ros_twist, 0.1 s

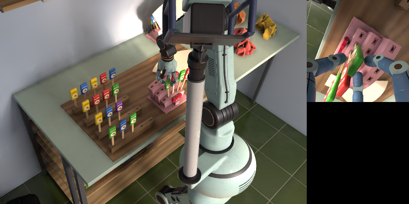R 324 -75 182, -2 -11 -99, 100 2 -2, 33, tips 0 -31 146, 18 11 146, -18 11 146. Base. Camera -436 800 1242, 48 -50 -73, -67 -74 6

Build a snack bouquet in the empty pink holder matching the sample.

twist: {linear: {x: 0.000, y: 0.000, z: 0.005}, angular: {x: 0.00, y: 0.00, z: 0.00}}
gripper: {position: 0.033}
thumb: {thumb_x: 0.000, thumb_y: 0.013, thumb_z: -0.002}
index: {index_x: 0.000, index_y: 0.000, index_z: 0.000}
middle: {middle_x: 0.000, middle_y: 0.000, middle_z: 0.000}
cmd_vel: {linear: {x: 0.000, y: 0.000}, angular: {z: 0.00}}
